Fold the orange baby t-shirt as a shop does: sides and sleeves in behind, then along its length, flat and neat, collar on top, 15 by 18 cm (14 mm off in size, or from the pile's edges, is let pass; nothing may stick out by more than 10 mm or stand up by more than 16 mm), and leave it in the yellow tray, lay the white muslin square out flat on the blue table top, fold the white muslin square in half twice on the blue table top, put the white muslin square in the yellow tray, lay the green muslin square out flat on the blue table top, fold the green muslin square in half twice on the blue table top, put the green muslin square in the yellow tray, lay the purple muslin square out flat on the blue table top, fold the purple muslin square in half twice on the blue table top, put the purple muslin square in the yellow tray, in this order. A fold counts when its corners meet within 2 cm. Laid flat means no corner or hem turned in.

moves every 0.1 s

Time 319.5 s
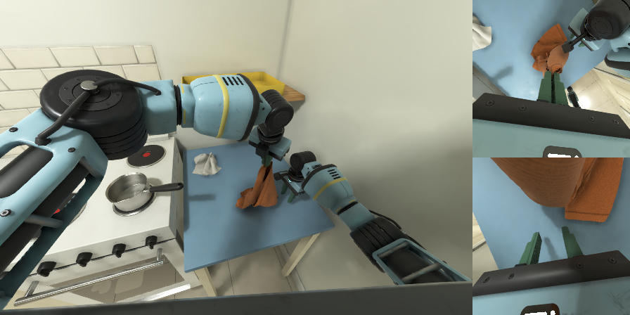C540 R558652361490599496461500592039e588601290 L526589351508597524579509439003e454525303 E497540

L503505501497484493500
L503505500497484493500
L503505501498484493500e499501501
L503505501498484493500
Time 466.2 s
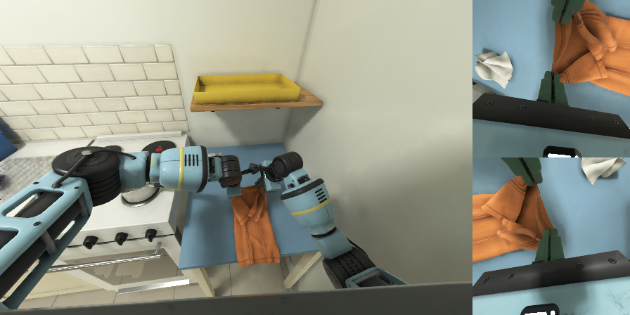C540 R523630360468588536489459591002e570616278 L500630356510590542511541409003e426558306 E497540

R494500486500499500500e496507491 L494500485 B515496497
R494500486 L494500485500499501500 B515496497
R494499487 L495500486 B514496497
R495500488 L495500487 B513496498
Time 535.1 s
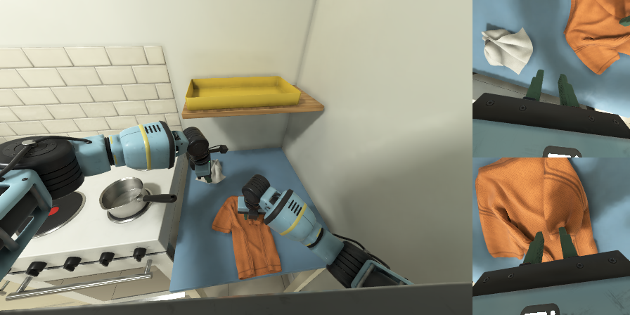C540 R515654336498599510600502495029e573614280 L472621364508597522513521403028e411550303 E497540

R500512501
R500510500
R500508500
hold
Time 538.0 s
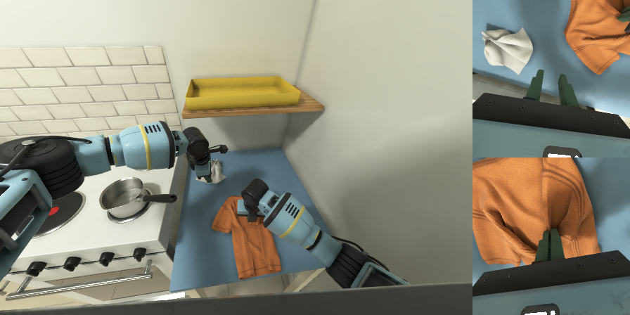C540 R515658336499599510600502495002e572615279 L472621364508597522513521403028e411550303 E497540

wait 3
R499497501500501500500
R498493501500503500500
R498490502500505501500
R497489502500506501500
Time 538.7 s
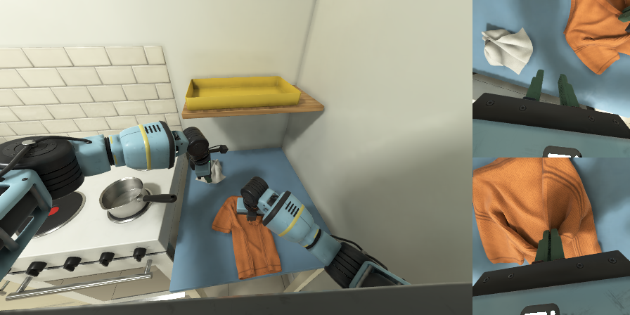C540 R515656337499599510600502492002e571614280 L472621364508597522513521403028e411550303 E497540

R497489502500505500500
R498491501500504500500
hold
R500499500
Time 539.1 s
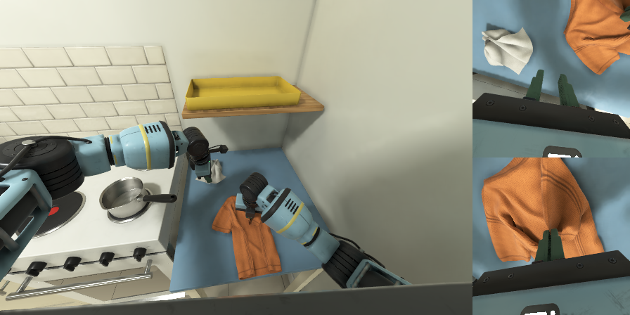C540 R514652337499599510599503485002e570614280 L472621364508597522513521403028e411550303 E497540

hold
hold
R496499500500504500500
R492498501500507501500
R489497502500510501500
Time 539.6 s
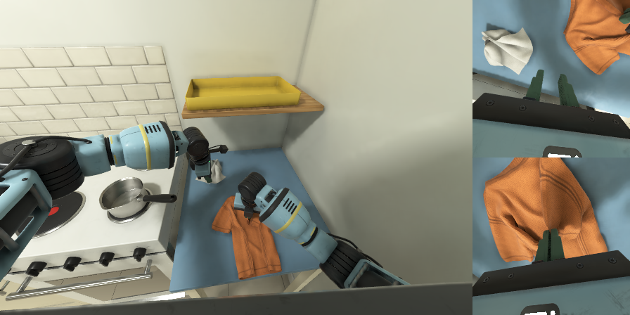C540 R512652337499599510598503480002e568614281 L472621364508597522513521403028e411550303 E497540

R487497502500512501500
R486498503500514501500
R487499505500515502500
R487499508500516502500e485496504
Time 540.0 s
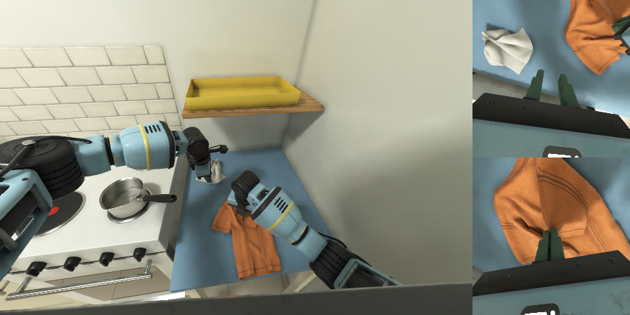C540 R507651339499599510592505461002e561614281 L472621364508597522513521403028e411550303 E497540

R488501509499518502500
R489502511498518501500
R490504512498517501500
R493504513498517501500
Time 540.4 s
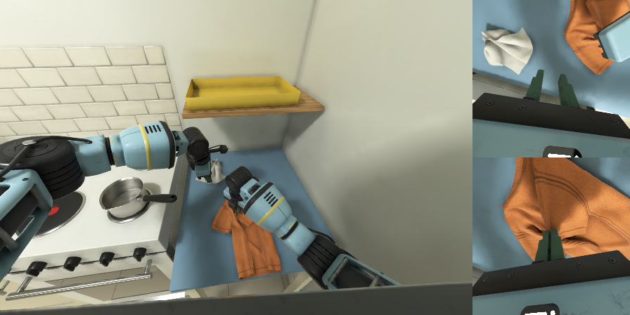C540 R502652344499600508579506439002e553611283 L472621364508597522513521403028e411550303 E497540

R497506513497516501500
R499507513496514500500
R500507512496512500500
R501506511497510500500
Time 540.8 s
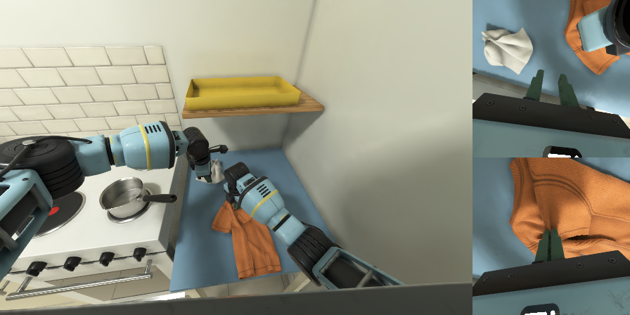C540 R501654349500600503565502424002e547607287 L472621364508597522513521403028e411550303 E497540

R501505509498508500500
R501503504
R500501501
R500500500500500500500
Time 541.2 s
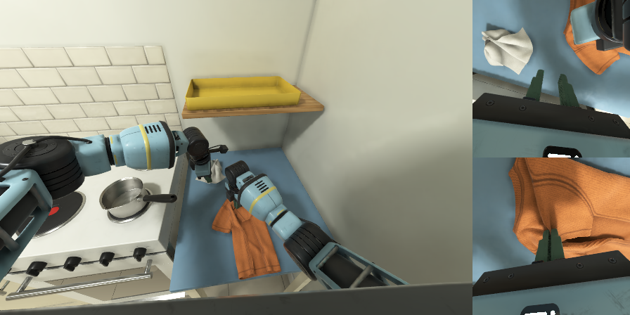C540 R501656352500600500558500418002e546605288 L472621364508597522513521403028e411550303 E497540

hold
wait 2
R500503500
R500506500
R500506500
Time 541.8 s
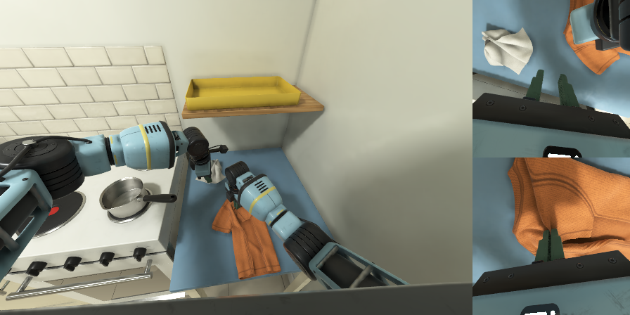C540 R501657352500600500558500418002e545605288 L472621364508597522513521403028e411550303 E497540

R500505500500500500510
R500503499500500500504
R501501498
R502500498
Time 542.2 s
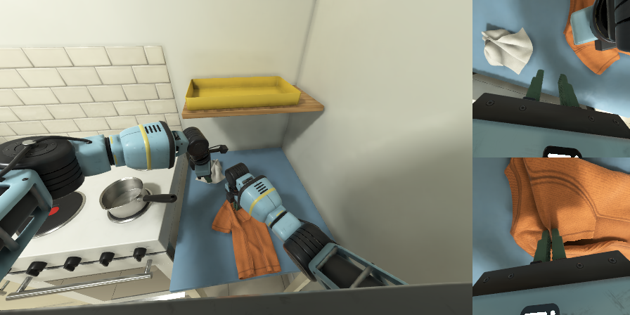C540 R501658351500600500558500419003e545605288 L472621364508597522513521403028e411550303 E497540

R503500497500500500515
R502499497
R501498498500500500514
R500494500
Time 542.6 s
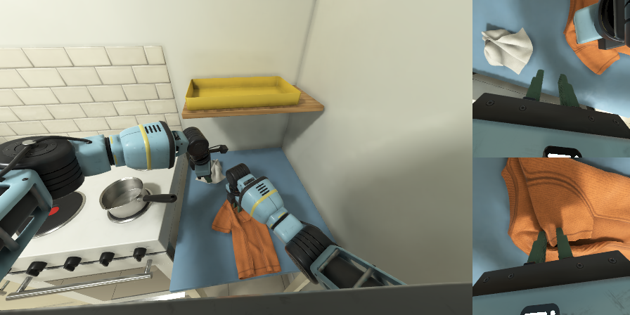C540 R502658350500600500558500419019e546606287 L472621364508597522513521403028e411550303 E497540

R500489500
R500484500
R501482500
R501481500
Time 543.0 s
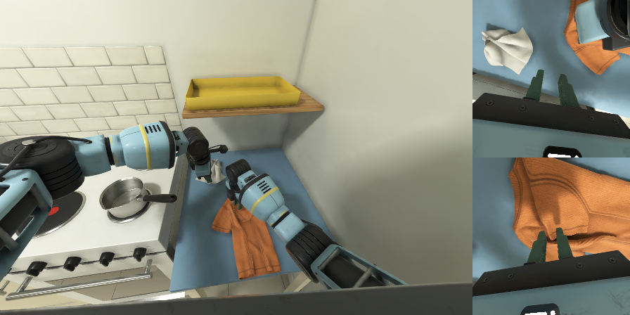C540 R502653350500600500558501419019e547606287 L472621364508597522513521403028e411550303 E497540

R500482500
R499489500
hold
hold
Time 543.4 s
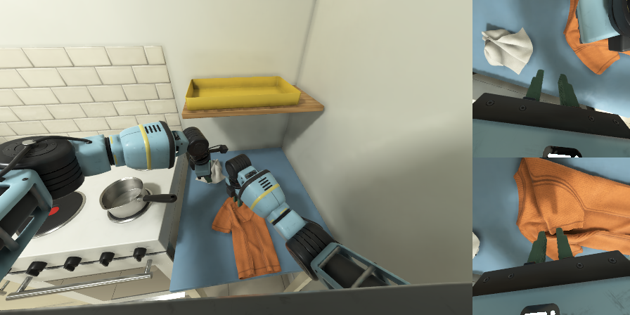C540 R502647350500600500558500419019e547605288 L472621364508597522513521403028e411550303 E497540

hold
L491492498
R500499500 L481484495
R499498500 L473477494e475483490
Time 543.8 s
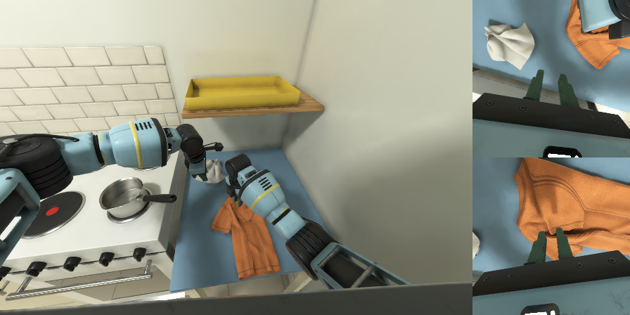C540 R502647350500600500558500419019e547605288 L467616363508597522513521403028e407548302 E497540

R499499499500499500503 L470474493
R498499499 L467471492
R498499498499498500500 L466471491
R496499497500496500500 L466471492
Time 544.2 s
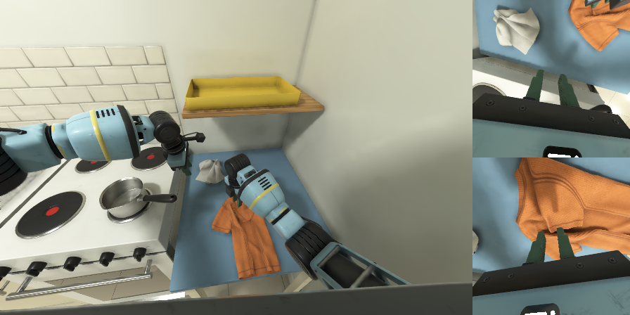C540 R501646350500600500559500420022e546605288 L455606359508597522513521403028e395542295 E497540

R495500497500495500500 L469474493
R494500496500495500500 L477481494
R493500495500495500504 L485487496
R490501493500492500500 L493494498
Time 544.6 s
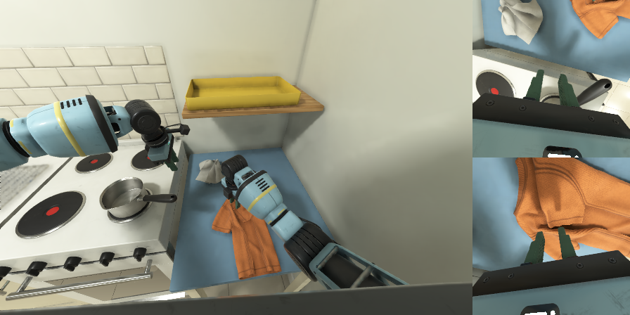C540 R499647348500600500566500425026e546605288 L444597357508597522512521403028e387538290 E497540

R487503491500489500500
R483505488500486500500
R480507485500483500505e495500498 L500500500
R477508483500481500500
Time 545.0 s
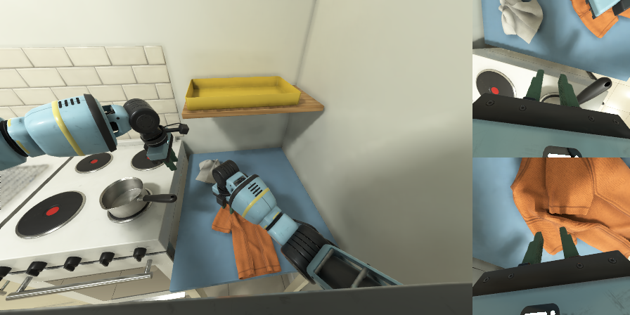C540 R492648343500600500579500439031e543606287 L444596357508597522512521403028e386538289 E497540

R476508483500481500500
R476509483500481500500
R478508484500482500504
R481507486500485500500
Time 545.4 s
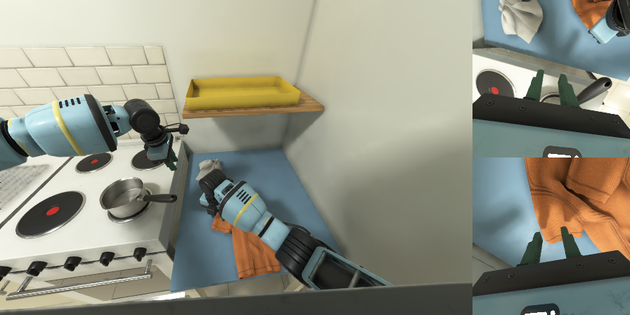C540 R482652336501600500593500464035e539606285 L444597357508597522512521403028e386538290 E497540

R484506489500488501500
R491503494500493501500
hold
hold
hold
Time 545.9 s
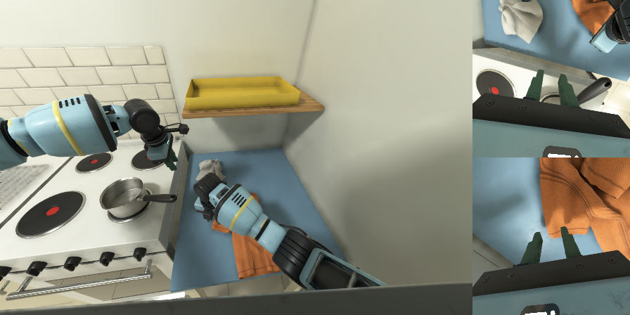C540 R478654333500600500597500475035e537606284 L444597357508597522512521403028e386538290 E497540

R500503500
R500507500
R500510500
R500510500
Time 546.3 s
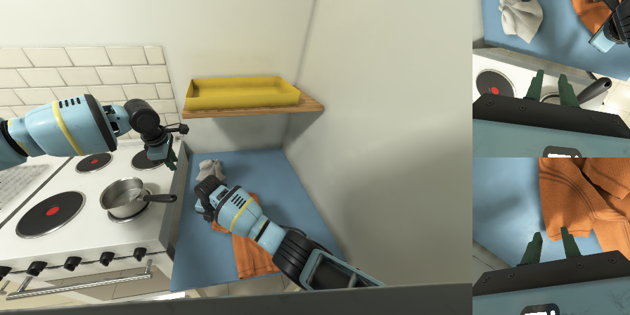C540 R478657333500600500597500474035e537606284 L444597357508597522512521403028e386538290 E497540

R500509500
R500507500
R500504500
hold
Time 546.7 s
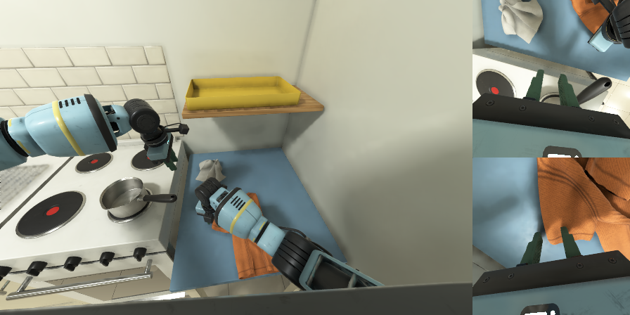C540 R478659333500600500597500474035e537606283 L444597357508597522512521403028e386538290 E497540

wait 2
R500501500
R500502500
R500503500
R500503500
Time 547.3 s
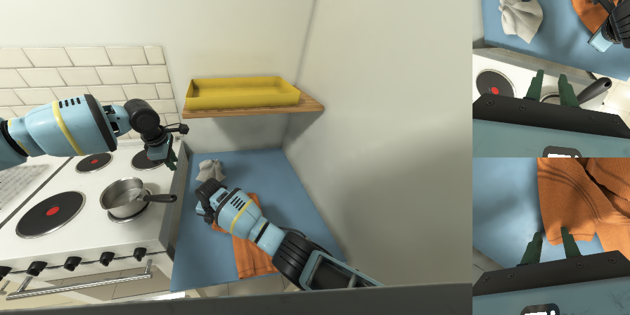C540 R478660333500600500597500474035e537606283 L444597357508597522512521403028e386538290 E497540

R500503500
hold
R500502500
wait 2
R501502500500500500494
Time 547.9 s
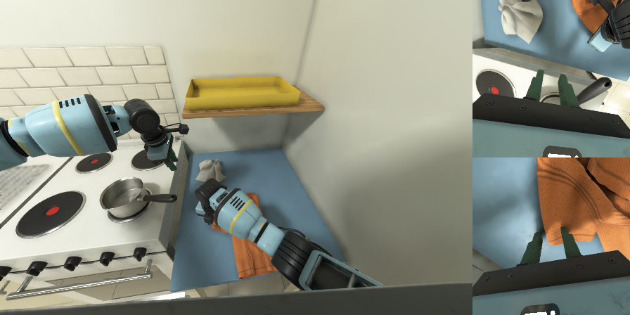C540 R478660333500600500597500474035e536606283 L444597357508597522513521403028e386538290 E497540

R503502500500500500490
R503502499
R503502499500500500493
R504502499
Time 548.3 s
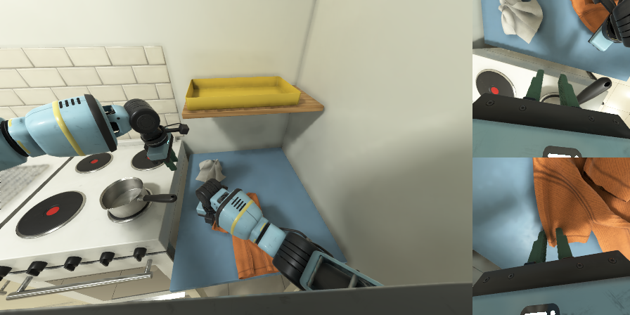C540 R479660333500600501597500475018e537607283 L444597357508597522512521403028e386538290 E497540

R503502499499500500496
R504502499
R503502500500500500495
R504502499
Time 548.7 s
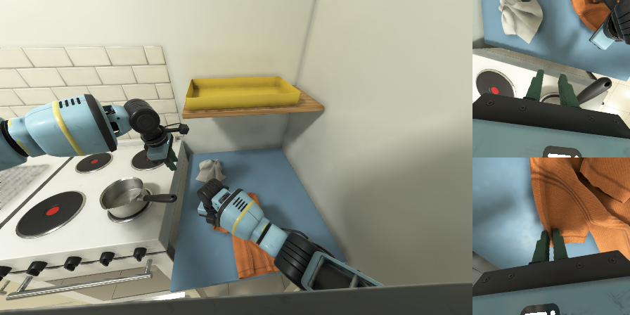C540 R480660333500600500597500475009e538607283 L444597357508597522512521403028e386538290 E497540

R504502499500500500497
R504502499
R503502500
R504502500
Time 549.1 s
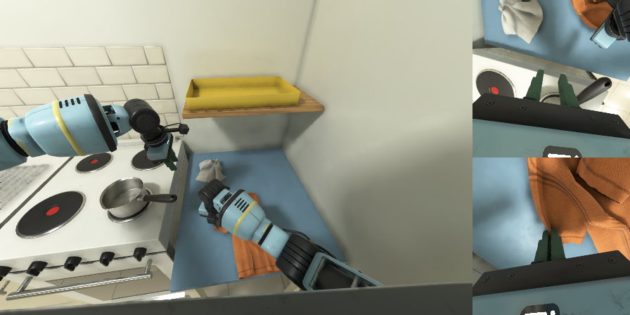C540 R481660332500600500597500475004e539608283 L444597357508597522512521403028e386538290 E497540

R504502499
R503502499
hold
hold
R503495501500498500500
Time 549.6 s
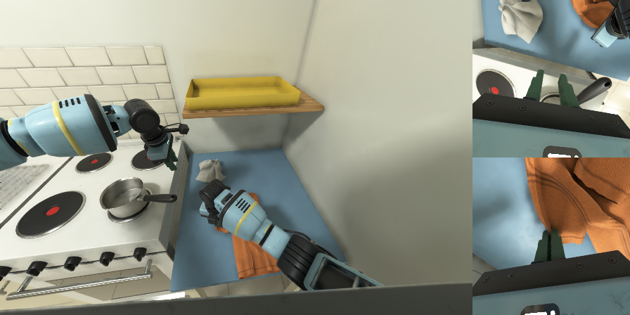C540 R481660332500600500597500475004e540609282 L444597357508597522513521403028e386538290 E497540

R504488502500496500500
R504482504500494500500
R504480504500493500500
R505481503500491500500
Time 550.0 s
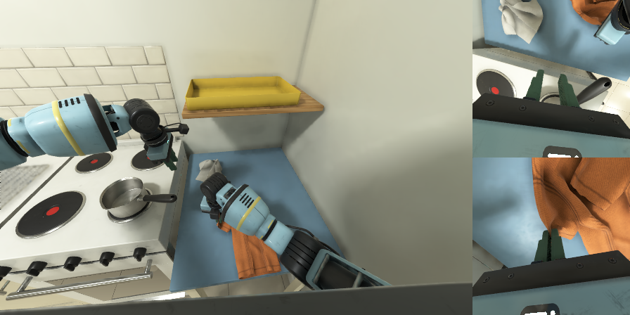C540 R483652333500600500599500484004e542608284 L444596357508597522512521403028e386538290 E497540

R507483504500490500500
R509485505499488500500
R510486506499487500500e512493511
R512487506500485500500
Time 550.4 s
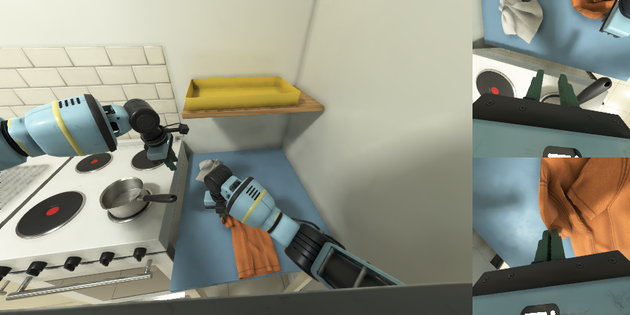C540 R487646335500600500600500503004e546605288 L444597357508597522512521403028e386538289 E497540

R514488507500484500500
R515490507500483500500
R516493507500483500500
R516497507500482500500
